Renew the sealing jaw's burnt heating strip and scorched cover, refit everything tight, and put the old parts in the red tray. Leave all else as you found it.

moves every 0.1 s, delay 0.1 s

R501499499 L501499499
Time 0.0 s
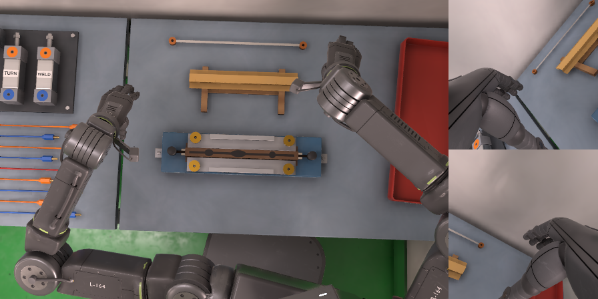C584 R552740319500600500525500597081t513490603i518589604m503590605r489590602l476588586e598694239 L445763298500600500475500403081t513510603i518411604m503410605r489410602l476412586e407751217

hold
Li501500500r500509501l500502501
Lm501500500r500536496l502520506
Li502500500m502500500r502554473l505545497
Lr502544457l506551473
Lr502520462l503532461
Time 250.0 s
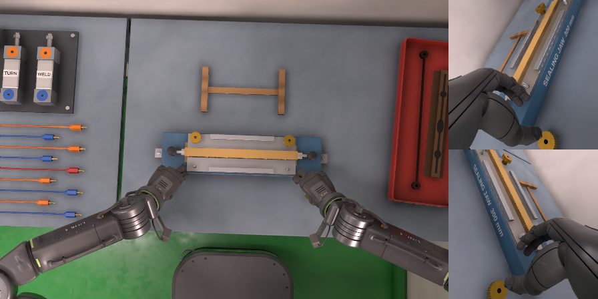C584 R549792258499600502443498582038t513514605i520565605m506565605r492534555l482533550e624729201 L467792260501600502439502421038t513486605i520436606m506435605r492466555l482467550e389729208

R513515493498495499500 L487515494
R506507496499497499500
hold
hold
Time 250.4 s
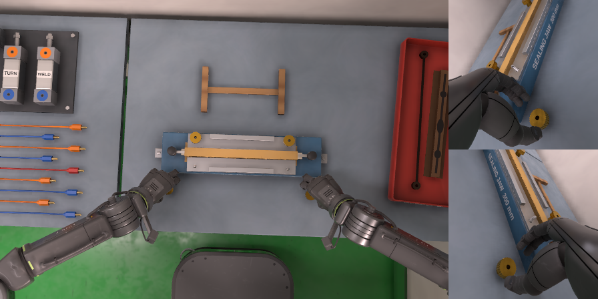C584 R553797255500600500438500578038t513514605i520565605m506565605r492534555l482533550e628734196 L463797258500600500434500425038t513486605i520436606m506435605r492466555l482467550e385734203

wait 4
R499499499
hold
hold
R500499499
hold
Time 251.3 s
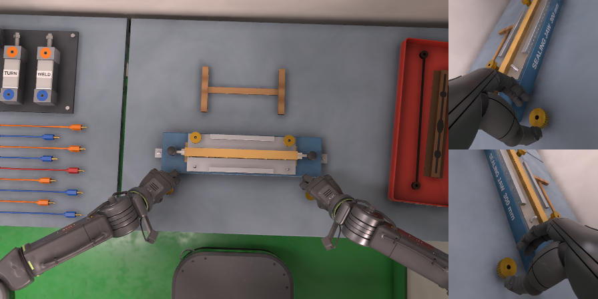C584 R553797255500600500438500578038t513514605i520565605m506565605r492534555l482533550e628734197 L463797258500600500434500425038t513486605i520436606m506435605r492466555l482467550e385734203

hold
R500507499 L500507499
R500515498 L500515499e500511503
R500518498 L500518499501500501500e499513503
R500515498 L499515499
R500509498 L500509499
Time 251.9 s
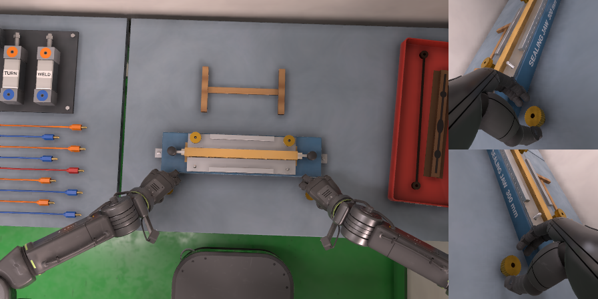C584 R553800255500600500438500578038t513514605i520565605m506565605r492534555l482533550e628735197 L463801258500600500433500425038t513486605i520436606m506435605r492466555l482467550e385736203

hold
L500501499
Rt500504500i500497500m500498500 Lt500496500i500504500m499503500
Rt500506500i500495500m500496500 Lt500494500i500506500m499505500
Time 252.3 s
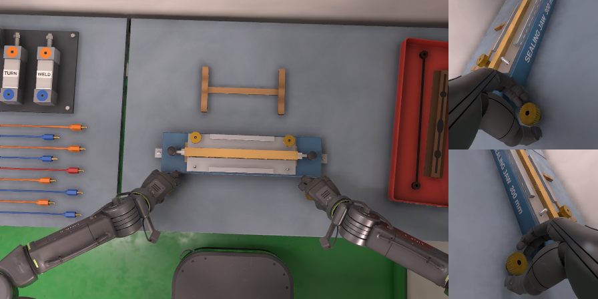C584 R553803255500600500438500578038t513514605i520565605m506565605r492534555l482533550e628736198 L463803258499600501434500425038t513486605i520436606m506435605r492466555l482467550e385738204

Rt500506500m500496500 Lt500494500i500506500m500505500
Rt500505500i500495500m500496500 Lt500495500i500507500m500505500
Rt500505500i500495500m500496500 Lt500495500i500507500m500505500
Rt500505499i500495500m500496500 Lt499500500i500502500m500505500
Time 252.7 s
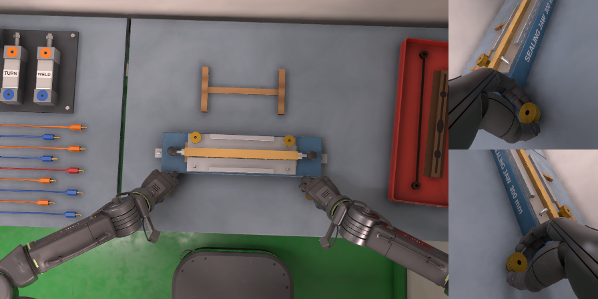C584 R553803255500600500438500578027t513520605i520560605m505561605r492534555l482533550e628736198 L462803258499600501434500425026t513480605i520442606m505441605r492466555l482467550e385738204

Rt500500499i499500500m500496500 Li500501499m500505500
Rm500496501 Lt500498499i500503499m500501500
Rt500505499i499497499m500499500l500500499 Lt501492498i500506499m500501499
Rt500511498i500494499m500499499r500500498l500500498 Lt501487497i499507498m500502498r500500498l500500498
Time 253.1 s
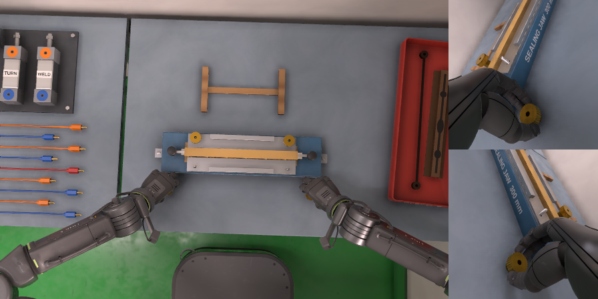C584 R553803255500600500438500578025t513520604i520558605m505557605r492534555l482533550e628736198 L462803258499600501434500425024t512481605i520444606m505445606r492466555l482467550e385738204

Rt500509499i500496500 Lt501488498m500503499l501500498
Rt501509498i499495499m500497498r500500498l500500498 Li499507498m500504499r500500497
Rr500500498l500500498 Lt502490498l501500498
Rr500500498 Lr500500498
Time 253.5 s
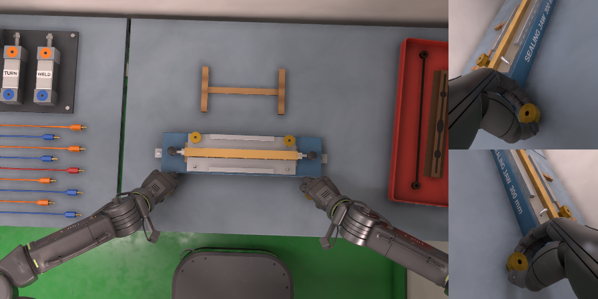C584 R553803255500600500438500578022t512523604i520558606m506558605r492534554l482533548e628736198 L462803258499600501434500425022t512479605i520445605m505445605r492466553l483467548e385738204

Rt501509498r500500498l501500498 Lt502489497r500500498l500500498
Ri500494499r500500498 Lr499500498l500500498
Rr500500498l500501498 Lm500504498r499500498
R500497499t501510498r500500498l500500498 L500497499t502488497i498508498r500500498l500500498
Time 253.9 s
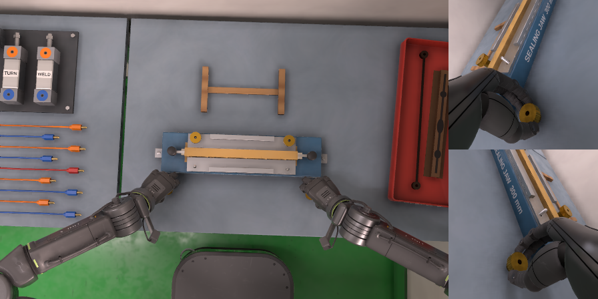C584 R553803255500600500438500578022t513523604i520557605m506557605r492534551l483533546e628736198 L462803258499600501434500425022t512479604i521445606m505445605r492466550l483467546e385738204

R500494499m500496499r500500498l500500498 L500493499r500499498
R499484500500498500500r499500498l500501498 L501484500500497500500l500499499
R497471502500493500500i498494498r499501498l500501499 L503471501500491500500l500499499
R494463505500482500500t502511497i498493498 L507462504500479500500
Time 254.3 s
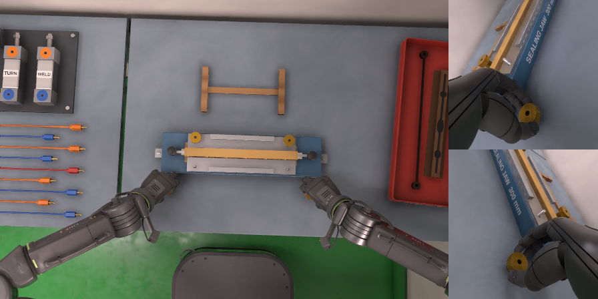C584 R553801255500600500437500578022t513523605i521557606m506557605r492534549l482534544e628736197 L462801258499600500434500425022t513479604i520445606m505445605r492466548l482467544e385737203

R490460510500468500500r500501499l500501499 L513460508500463500500t502487497i499509498m500505499r500499499l500499499e517480523
R487464514500455500500t502512497r500501499 L517464512500448500500e530473539
R483469518500447500500 L521470515501439500500m500505498e547460551
R481477518500443501500 L522478516501434500500r500499499e566444554
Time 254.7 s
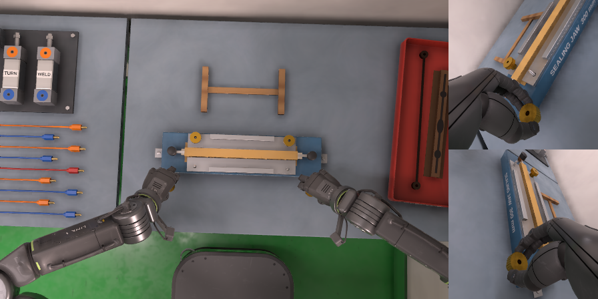C584 R551790258502600499418502557022t513523605i520557605m506557605r491535547l482535543e626731199 L466789260499600499463499407021t513479604i520445606m505445605r492465547l482465543e389732209

R479486518500441502500r500501500 L522486516502432500500e585432550
R479493517500440502500 L521493516502431501500e599428539
R479497517500440502500 L520496516502431502500e609435527
R480499516500443502500 L519497516502434502500e608449515
